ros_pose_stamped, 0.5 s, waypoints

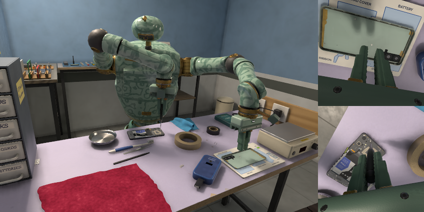R 475 59 98, 1 -1 -100, 32 95 0, 11. L 695 342 53, 8 1 -100, 39 -92 2, 12. Base. Camera 1282 -34 419, -94 9 -34, 8 100 5
right_pose: {position: {x: 0.4753, y: 0.0591, z: 0.0980}, orientation: {x: 0.161, y: 0.987, z: -0.002, w: 0.007}}
right_gripper: {position: 0.0111}
left_pose: {position: {x: 0.6951, y: 0.3415, z: 0.0530}, orientation: {x: 0.979, y: 0.201, z: 0.041, w: 0.001}}
left_gripper: {position: 0.0121}
base: {forward: 0.0000, left: 0.0000, turn_left: 0.000}

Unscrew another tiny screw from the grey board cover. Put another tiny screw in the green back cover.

right_pose: {position: {x: 0.4745, y: 0.0577, z: 0.0978}, orientation: {x: 0.679, y: 0.734, z: 0.001, w: 0.008}}
right_gripper: {position: 0.0000}
left_pose: {position: {x: 0.6951, y: 0.3416, z: 0.0531}, orientation: {x: 0.979, y: 0.201, z: 0.041, w: 0.001}}
base: {forward: 0.0000, left: -0.0001, turn_left: 0.000}
